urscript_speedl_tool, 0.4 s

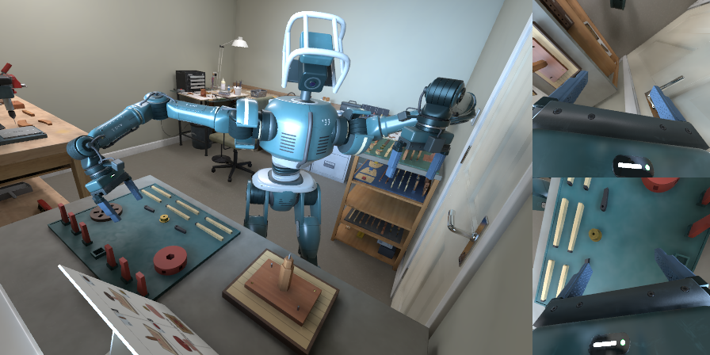R -387 483 647, 47 88 -3, -8 1 -100, 110. L 418 255 595, 0 100 0, 99 0 11, 110. Base. Camera 575, 5 46 89, 99 -10 0

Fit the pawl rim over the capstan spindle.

speedl(in_tool([-0.227, -0.103, -0.047, -0.01, 0.21, 0.01]), a=5) # right
rq_move(0) # right
speedl(in_tool([0.000, 0.000, 0.000, 0.00, 0.00, 0.00]), a=5) # left
rq_move(0) # left
set_base([0.000, 0.000, 0.000])
